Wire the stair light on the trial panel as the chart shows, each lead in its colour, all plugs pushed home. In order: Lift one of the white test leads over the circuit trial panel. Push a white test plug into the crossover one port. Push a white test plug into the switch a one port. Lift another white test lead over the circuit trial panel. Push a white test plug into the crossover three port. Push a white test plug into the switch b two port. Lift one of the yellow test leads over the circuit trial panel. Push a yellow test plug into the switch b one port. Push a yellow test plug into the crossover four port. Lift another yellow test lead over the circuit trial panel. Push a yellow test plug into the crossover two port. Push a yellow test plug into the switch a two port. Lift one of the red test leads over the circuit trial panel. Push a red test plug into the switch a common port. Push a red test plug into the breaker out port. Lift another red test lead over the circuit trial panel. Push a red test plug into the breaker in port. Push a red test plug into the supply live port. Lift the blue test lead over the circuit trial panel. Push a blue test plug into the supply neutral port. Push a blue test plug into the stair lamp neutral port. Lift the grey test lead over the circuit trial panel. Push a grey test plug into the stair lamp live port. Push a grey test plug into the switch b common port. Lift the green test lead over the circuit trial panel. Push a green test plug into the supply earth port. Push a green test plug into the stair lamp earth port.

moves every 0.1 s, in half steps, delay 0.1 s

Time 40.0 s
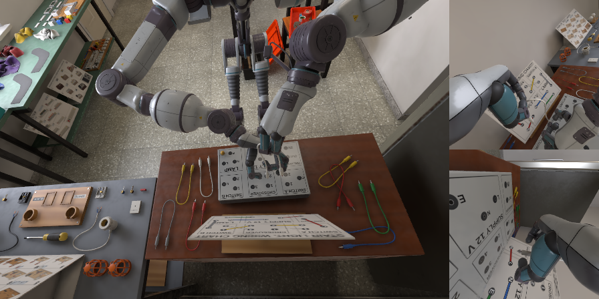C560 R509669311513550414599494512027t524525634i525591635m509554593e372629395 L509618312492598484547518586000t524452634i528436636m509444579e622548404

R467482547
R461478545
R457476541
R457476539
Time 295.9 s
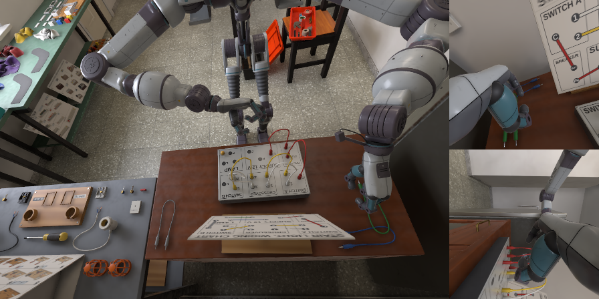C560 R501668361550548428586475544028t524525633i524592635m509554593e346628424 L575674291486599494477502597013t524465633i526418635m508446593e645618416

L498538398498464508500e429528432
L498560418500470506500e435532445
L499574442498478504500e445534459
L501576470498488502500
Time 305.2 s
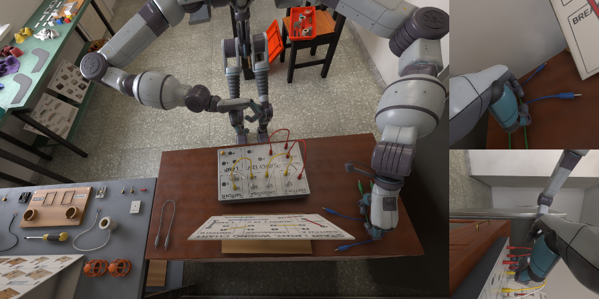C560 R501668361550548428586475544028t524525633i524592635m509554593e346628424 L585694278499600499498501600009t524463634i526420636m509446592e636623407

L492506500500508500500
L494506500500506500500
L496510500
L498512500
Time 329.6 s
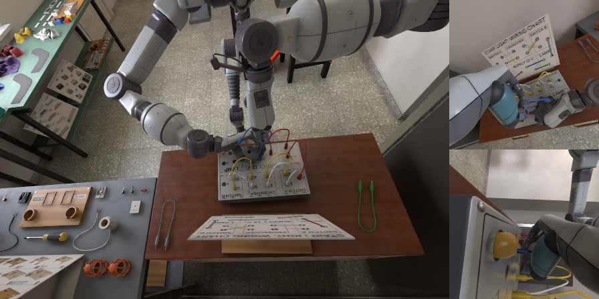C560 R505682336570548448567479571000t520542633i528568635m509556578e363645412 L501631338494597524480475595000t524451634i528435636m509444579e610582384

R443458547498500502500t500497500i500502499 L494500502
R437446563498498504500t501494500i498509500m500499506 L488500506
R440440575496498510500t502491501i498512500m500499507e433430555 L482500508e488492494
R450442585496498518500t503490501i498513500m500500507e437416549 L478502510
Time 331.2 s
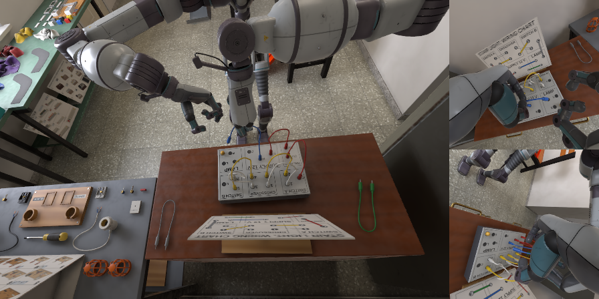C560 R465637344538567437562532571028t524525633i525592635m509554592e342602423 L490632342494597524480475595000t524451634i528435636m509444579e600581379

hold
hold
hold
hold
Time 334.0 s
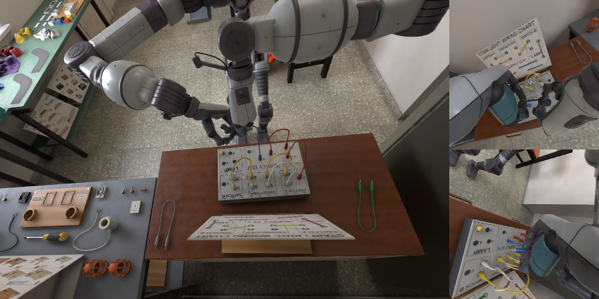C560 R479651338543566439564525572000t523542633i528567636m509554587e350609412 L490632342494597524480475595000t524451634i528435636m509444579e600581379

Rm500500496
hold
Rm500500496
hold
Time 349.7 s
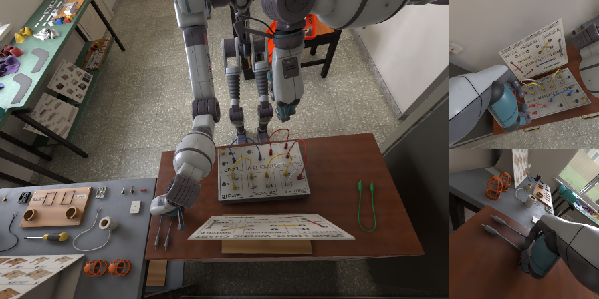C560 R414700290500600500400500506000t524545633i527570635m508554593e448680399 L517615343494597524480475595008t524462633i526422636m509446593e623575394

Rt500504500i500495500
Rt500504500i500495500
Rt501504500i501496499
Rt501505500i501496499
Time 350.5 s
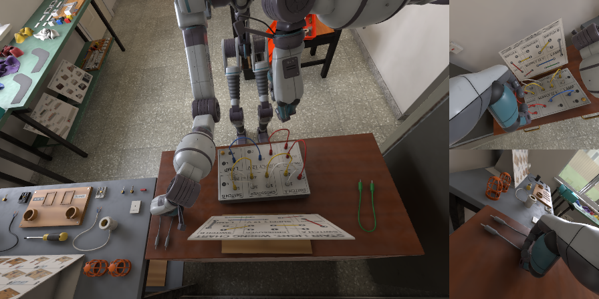C560 R414700290500600500400500506000t524548634i528565636m508554591e448680399 L517615343494597524480475595008t524462633i526422636m509446593e623575394

Rm500500497
Rt502511493i502491493m500500499
Rt501494498i499509499m500500502
Rt499482499i496522499m500500505
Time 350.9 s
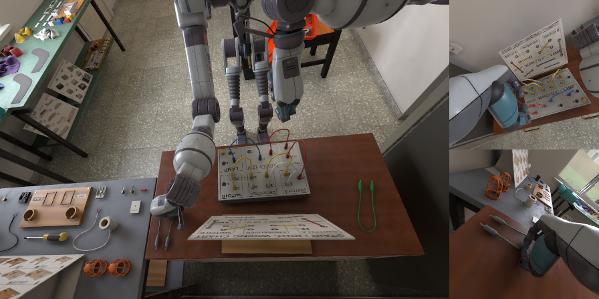C560 R414700290500600500400500506000t526549634i531565635m508554588e448679399 L517615343494597524480475595008t524462633i526422636m509446593e623575394

Rt498477501i494522500
Ri496519501
Rt500491501i497514500
Ri497510500
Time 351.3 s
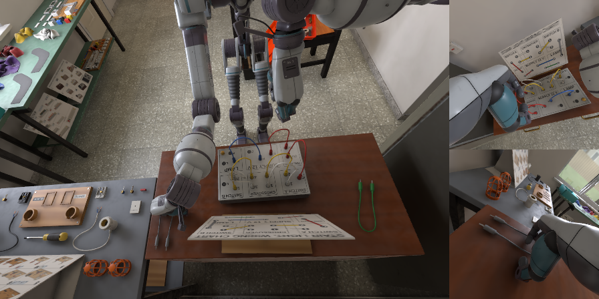C560 R414700290500600500400500506024t524527633i525590635m508554593e448680399 L517615343494597524480475595008t524462633i526422636m509446593e623575394

Rt500497500
Rt500497500i499501500
Rt500501500i500495500m500500499
R500482500t500504500i501492500m500500496
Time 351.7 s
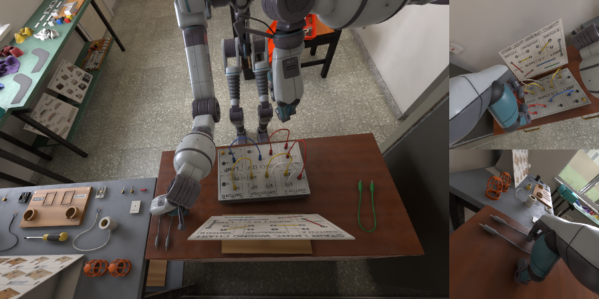C560 R414700290500600500400500506031t524523634i524596634m508554593e448680399 L517615343494597524480475595008t524462633i526422636m509446593e623575394

R500454500t500505499i501492499
R498434506496492508500m500500496
R496434520494482518500t500498500i500502501m500500503
R493452528491476524500
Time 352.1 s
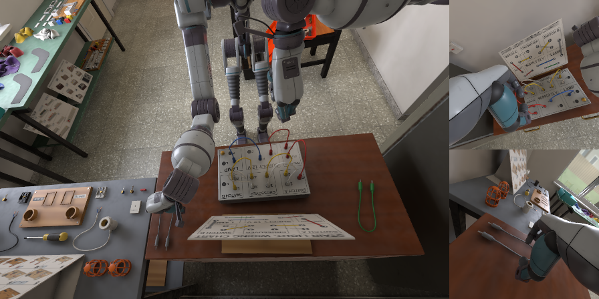C560 R413690291496600498400496503023t524528633i525588634m508554588e448679398 L517615343494597524480475595008t524462633i526422636m509446593e623575394

R493466528487474526500m500500504e465550553
R493480530487474528500
R493484530489474528500
R493482530489474528500
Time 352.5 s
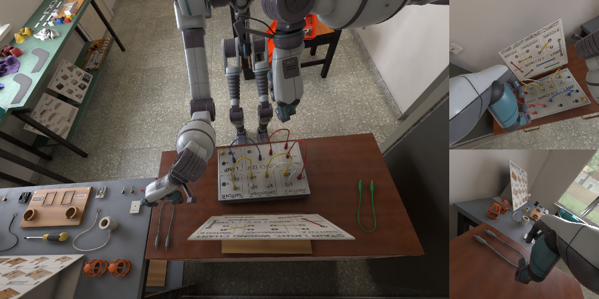C560 R411683296479597488404477485027t524525633i525591635m508554593e441688408 L517615343493597524480475595008t524462633i526422636m509446593e623575394

R493482528487474526500
R493482530487474526500
R493482530487474528500
R491484530487474528500
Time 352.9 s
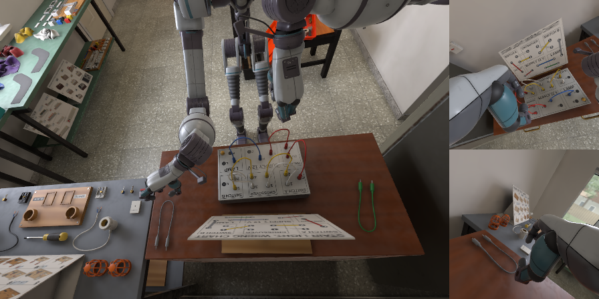C560 R409679302464590475414458471027t524525633i525591635m508554593e432697421 L517615343493597524480475595008t524462633i526422636m509446593e623575394

R489486528487472526500
R489484528487472526500e422516570
R491484530487474528500
R489482530487474528500
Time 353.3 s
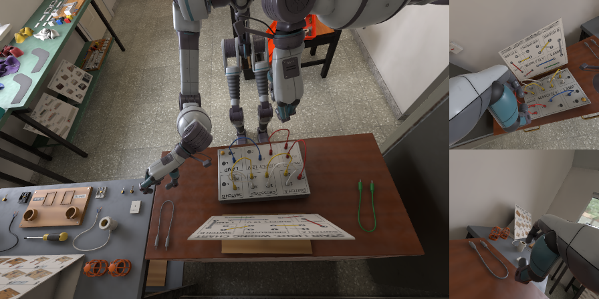C560 R407674307454579459431440461027t524525633i525591635m508554593e419702435 L517615343493597524480475595008t524462633i526422636m509446593e623575394

R489484530487474526500
R489482530487472526500
R489484530487472526500
R489486526490478522500
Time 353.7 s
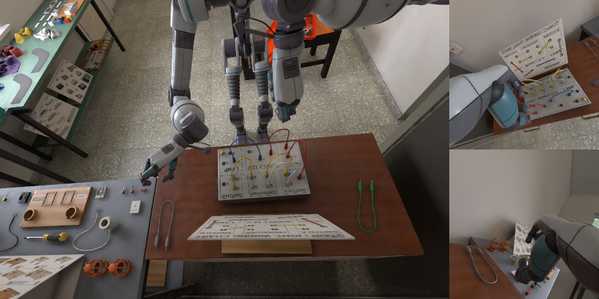C560 R405670312449566444452425455027t524525633i525591635m508554593e402702449 L517615343493597524480475595008t524462633i526422636m509446593e623575394

R492490518492484516500
R496494508496490510500
hold
hold
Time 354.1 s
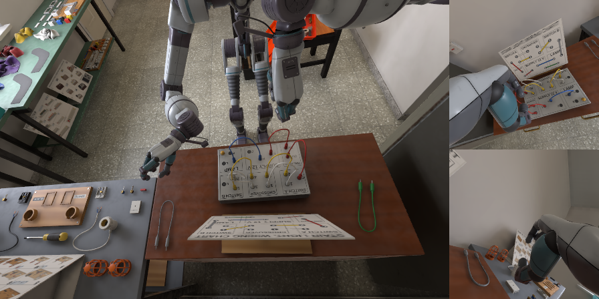C560 R403668315449558436465418454027t524525633i525591635m508554593e390699459 L517615343494597524480475595008t524462633i526422636m509446593e623575394

hold
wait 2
R500496498500498502500
R498492494498494504500
R496488490498492508500e484492504
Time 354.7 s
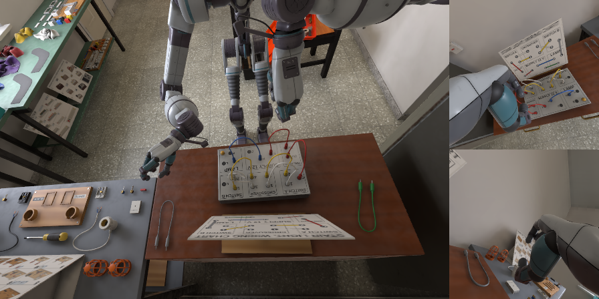C560 R403668315449557436465418454027t524525633i525591635m508554593e389699459 L517615343494597524480475595008t524462633i526422636m509446593e623575394

R496486488498488512500e482492508
R498480486498484514500e474488509
R498478486496480516500e466484511
R500474484496478520500e462480513
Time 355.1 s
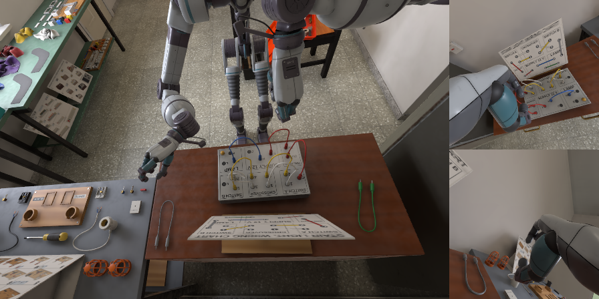C560 R403664312450553431475415453027t524525633i525591635m508554593e385697460 L517615343494597524480475595008t524462633i526422636m509446593e623575394

R502472484496474522500e458476515
R506468484493472526500e454470515
R510470486495468528500e450468517
R514468488495466530500e446464519
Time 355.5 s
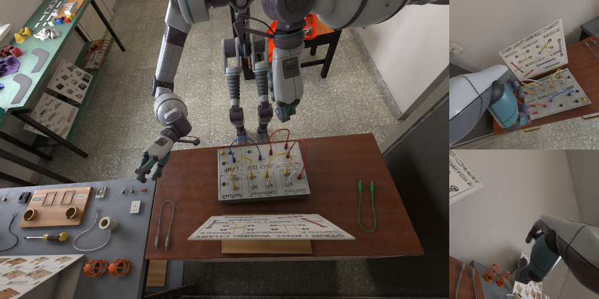C560 R404658309455543421497411454027t524525633i525591635m508554593e377692462 L517615343494597524480475595008t524462633i526422636m509446593e623575394

R518468492495462530500e444458519
R522472498495460532500e442454521
R526476505497458534500e442452521
R530480511497458536500e444450519
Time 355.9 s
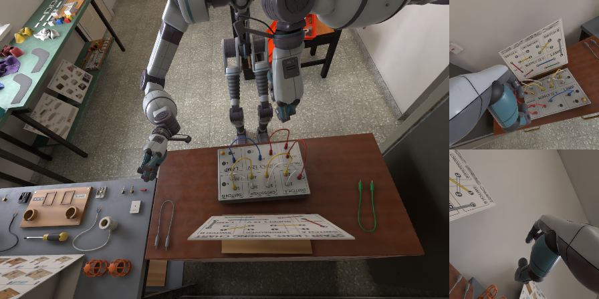C560 R408651306468532411528413459027t524525633i525591635m508554593e366684465 L517615343493597524480475595008t524462633i526422636m509446593e623575394

R534484517497456536500e444446517
R535490525499454536500e446444517
R535494533501454536500e448442517
R533496539501454536500e450438515
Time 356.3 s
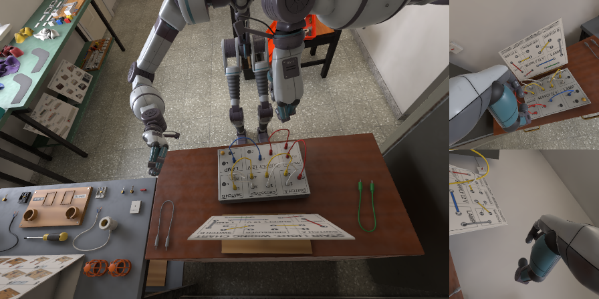C560 R416648309489524404560424474027t524525633i525591635m508554593e355673469 L517615343493597524480475595008t524462633i526422636m509446593e623575394

R529502545503452536500e452438513
R527504551503452534500e454436511
R523512557505454534500
R519510558505456532500
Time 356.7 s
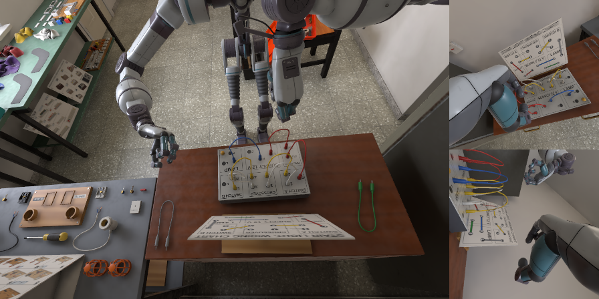C560 R423648319513526404582443496027t524525633i525591635m508554593e345661472 L517615343493597524480475595008t524462633i526422636m509446593e623575394

R513514560507458530500
R509512560507460528500e468438503
R505514560507462526500e470440501
R501512558507464524500e474444501
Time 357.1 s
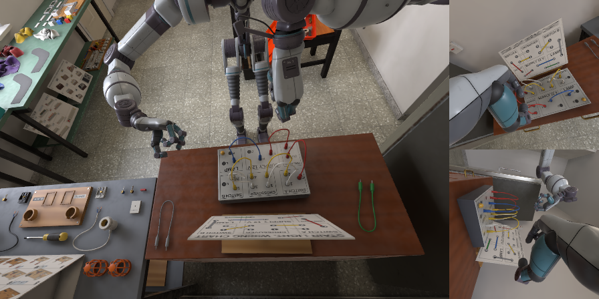C560 R427650331533534412590462520027t524525633i525591635m508554593e338649473 L517615343493597524480475595008t524462633i526422636m509446593e623575394

R497512556508468522500e478450500
R493508550508470518500e482454500
R493510546508474516500e484458498
R493504538506478514500e488464498
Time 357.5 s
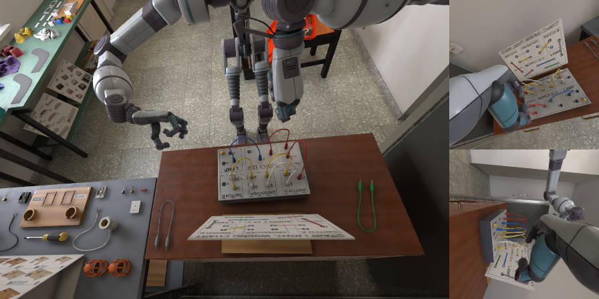C560 R427653343546544423589475539027t524525633i525591635m508554593e333639474 L517615343494597524480475595008t524462633i526422636m509446593e623576394

R493506532506482512500e490474498
R493504524504486510500
R496504518504490506500
hold
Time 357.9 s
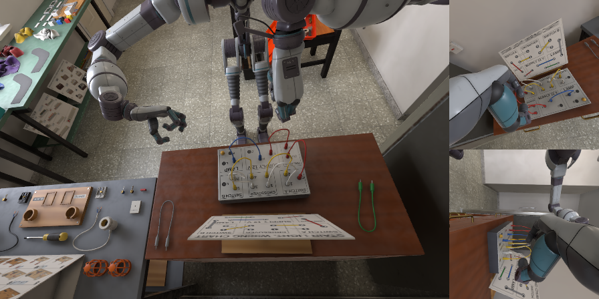C560 R426655351552550431585481550027t524525633i525591635m508554593e331633474 L517615343494597524480475595008t524462633i526422636m509446593e623576394

hold
hold
R500500500 L488510500496492504500
L474522501492484510500
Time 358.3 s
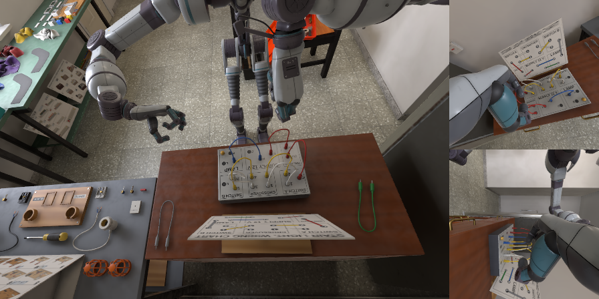C560 R426655352553551432584482551027t524525633i525591635m508554593e331632474 L517615343494597524480475595008t524462633i526422636m509446593e623575394

L460534503488478514500
L452538503484474516500
L448542503484470518500
L446542501484470518500e470522477
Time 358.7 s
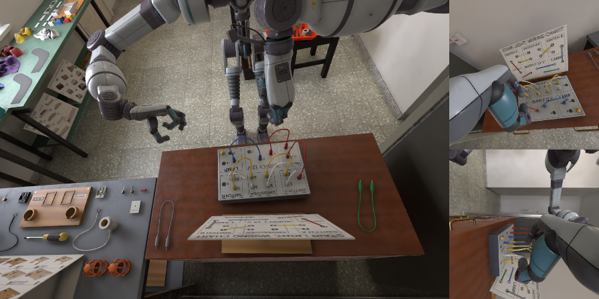C560 R426655352553551432584482551027t524525633i525591635m508554593e331632474 L509621343482597514468481593008t524462633i526422636m509446593e620579391

L440546497482472518500e463522473
L432548488480474516500
L423552476478482512500
L415548462478490508500e425530456
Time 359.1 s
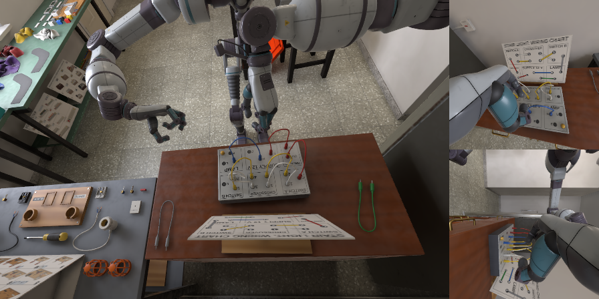C560 R426655352553551432584482551027t524525633i525591635m508554593e331632474 L496630341469595497451487586008t524462633i526422636m509446593e613585385

L413544448480500502500e423518460
L415538438480510496500
L422530428480520490500
R500502502 L426530426482524486500e433506474
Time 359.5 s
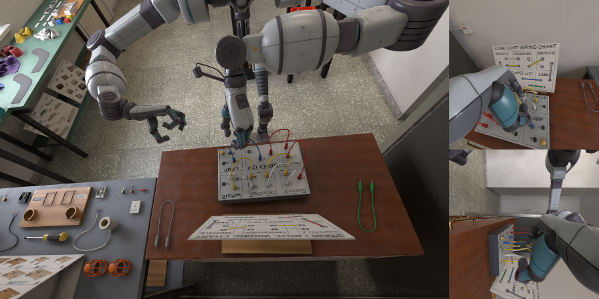C560 R426654352553551432584482551027t524525633i525591635m508554593e331632474 L479639330468593483450499587008t524462633i526422636m509446593e597589377

L430524424484528486500e436498479
L432522428484532484500e442496483
L437524437486534484500e452500487
L441522445488534484500e456500489
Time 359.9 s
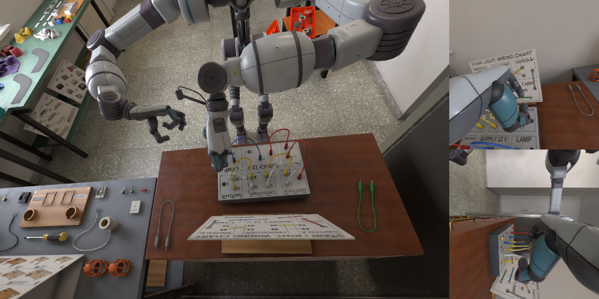C560 R426655352553551432584482551027t524525633i525591635m508554593e331632474 L464645315475595479469512594008t524462633i526422636m509446593e583590372

L447526453490534486500e462504491
L449526459490536486500e468502493
L453524463490536486500
L455526467492536486500
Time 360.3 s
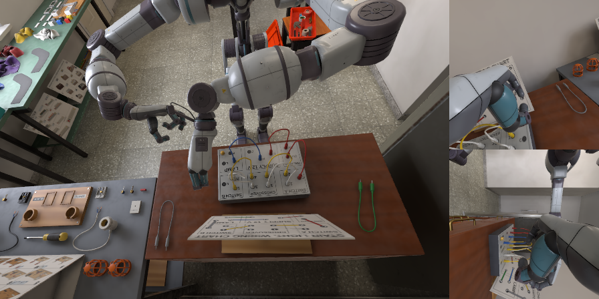C560 R426654352553551432584482551027t524525633i525591635m508554593e331632474 L452650305481596479494521598008t524462633i526422636m509446593e573590370

L457526473494536486500
L461526475494538486500
L462526479496538488500e476496497
L464526481496536488500
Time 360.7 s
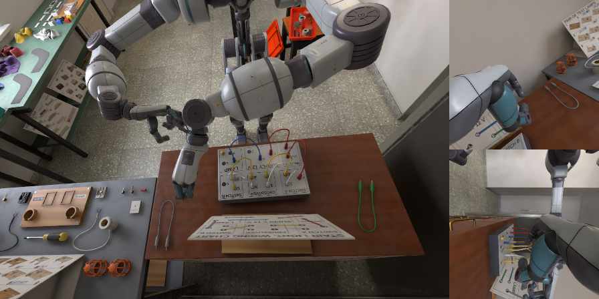C560 R426655352553551432584482551027t524525633i525591635m508554593e331632474 L443656299486597479522524595008t524462633i526422636m509446593e566591369

L464524485496536488500
L464528487498538486500
L466526487498538486500
L466524487498536486500
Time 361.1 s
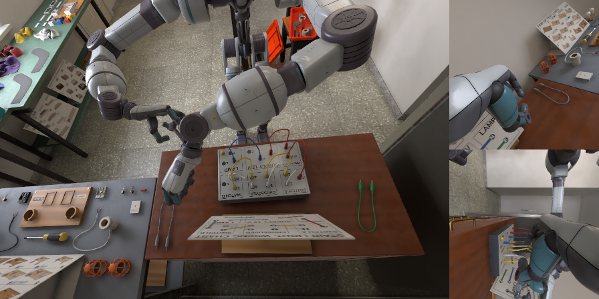C560 R426655352553551432584482551027t524525633i525591635m508554593e331632474 L435662296491598481547521585008t524462633i526422636m509446593e560591368

L468526489498536486500e462494499
L468524491498536488500e458494499
L468526491498536488500
L466526491498536486500
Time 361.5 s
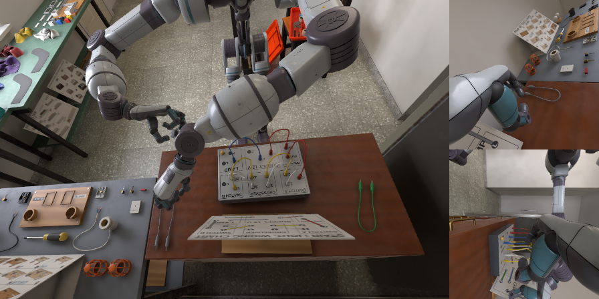C560 R426655352553551432584482551027t524525633i525591635m508554593e331632474 L429668294496598481570516570008t524462633i526422636m509446593e551590368

L464530491498536486500
L464528491498536488500e454550501
L464532491498536486500e452570505
L464544493498536486500e446586511
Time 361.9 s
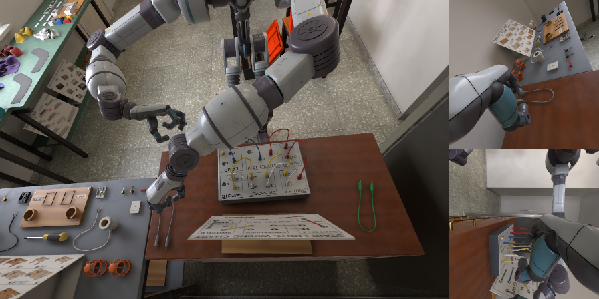C560 R426655352553551432584482551027t524525633i525591635m508554593e331632474 L421673292501598481587509549008t524462633i526422636m509446593e541595368

L468562493498530488500e442602517
L476580493498524490500e443600523
L486580498500514494500e460572519
L494556498
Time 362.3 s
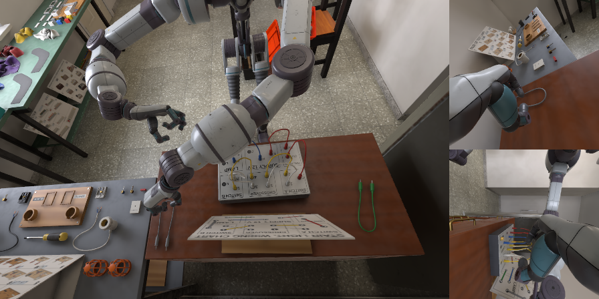C560 R426655352553551432584482551027t524525633i525591635m508554593e331632474 L415686291505598480596501529008t524462633i526422636m509446593e529615371

L500530500
hold
L502500502498500500500
hold
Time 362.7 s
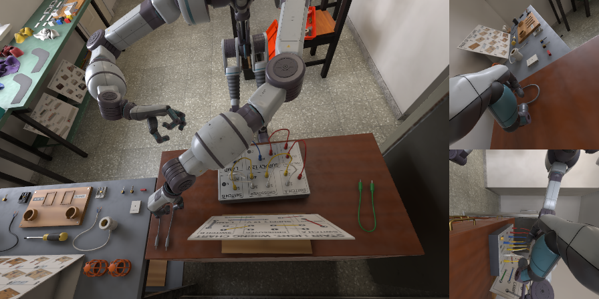C560 R426654352553551432584482551027t524525633i525591635m508554593e331632474 L414693291506598480596500527008t524462633i526422636m509446593e526620373

hold
hold
L498504502
L498508506500498502500
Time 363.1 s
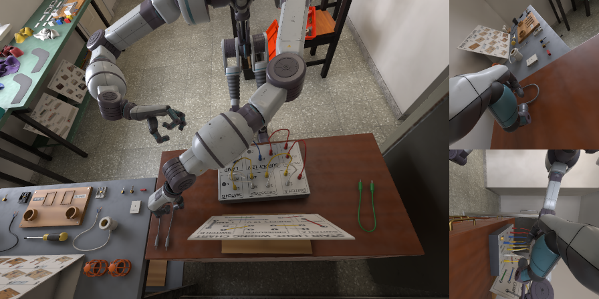C560 R426655352553551432584481551027t524525633i525591635m508554593e331632474 L415694291506598479596500527008t524462633i526422636m509446593e527620372

L498510508502498502500
L500510506502498500500
L498510504
L498512502
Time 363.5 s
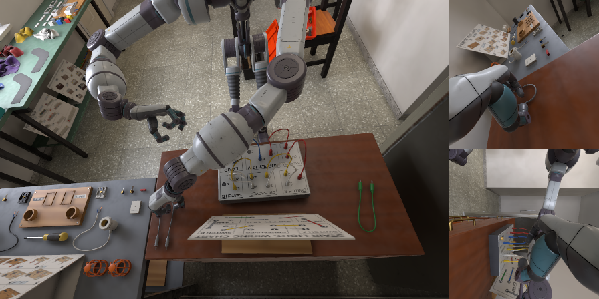C560 R426655352553551432584482551027t524525633i525591635m508554593e331632474 L414696292505598480596500528008t524462633i526422636m509446593e527621373

L500512500
L500512500
L500510500
L500500500
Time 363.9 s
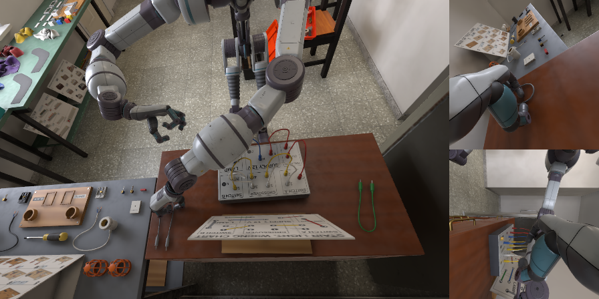C560 R426655352553551432584482551027t524525633i525591635m508554593e331632474 L414698292505598480596500528007t524462633i526422635m509446593e526623373

hold
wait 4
Lt500498500i500501500
Lt500494500i500505500
Li501505500
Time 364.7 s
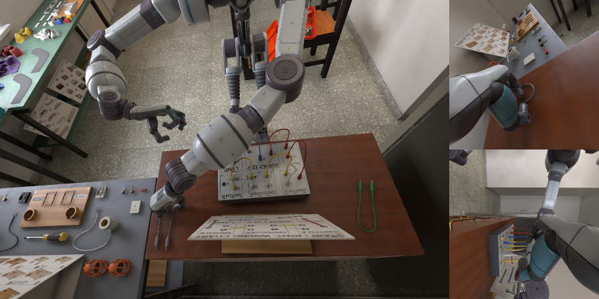C560 R426655352553551432584482551027t524525633i525591635m508554593e331632474 L414698292505598480596500528007t524462633i526422635m509446593e526623373

Li501505500
Lt500498500i501505500
Lt500498500i500505500
Lt500497500i500505500
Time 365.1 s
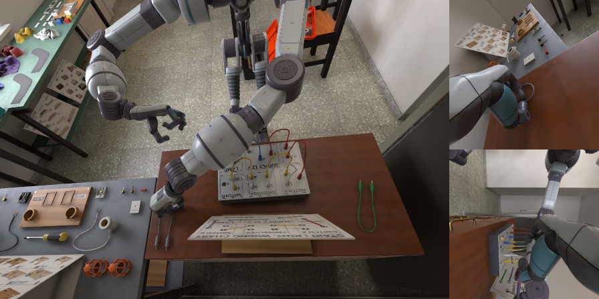C560 R426655352553551432584482551027t524525633i525591635m508554593e331632474 L414698292505598480596500528000t524456633i527428635m509446593e526623373

Lt500496500i500505500
Lt500496500
Lt500496500i500502500
Lt500496500i500502500
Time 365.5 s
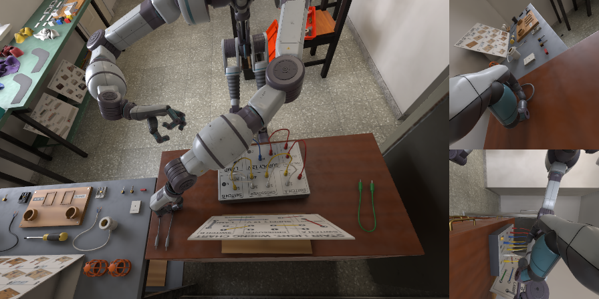C560 R426655352553551432584482551027t524525633i525591635m508554593e331632474 L414698292505598480596500528000t524452633i528434636m509446593e526623373

Lt500495500i501504499
Lt500495500
Lt500499499i500501499
Lt501493495i501507495m500500498
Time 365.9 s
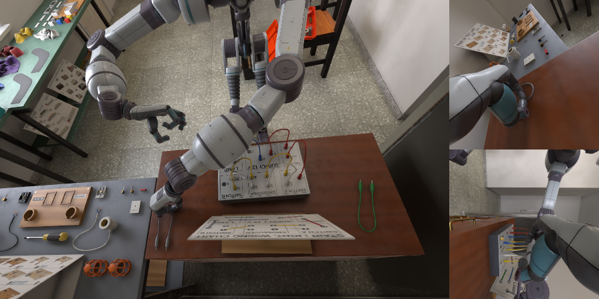C560 R426654352553551432584482551027t524525633i525591635m508554593e331632474 L414697292505598480596500528000t524450635i528434637m509446593e526623373

R502500496500498500500 L500496498t502487492i503513492m500501496
R506500494498494502500 L500484498t502486492i503514492
R508500492498492502500 L500468498t502490495i502510495m500500496
R510502490498490502500 L500458498t502491495i502509495m500500496
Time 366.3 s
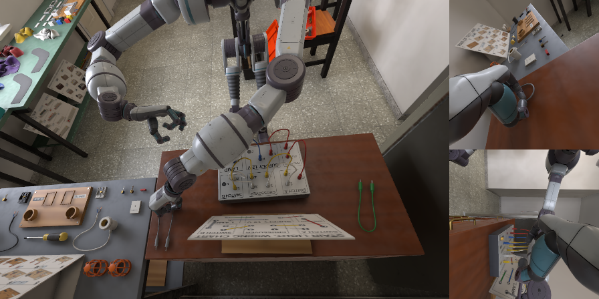C560 R427655351554551433583483554027t524525633i525591635m508554593e331633473 L414695292506598480596500528000t524450634i528435636m509447589e527622373

R512502488496488502500 L500446498m500500496
R510502488496488504500 L500438496t502490494i502509494m500500496
R510500488496488504500 L500422492m500500496e508454492
R512500488496488504500 L500412492t501489494i501510494m500500496e506446492
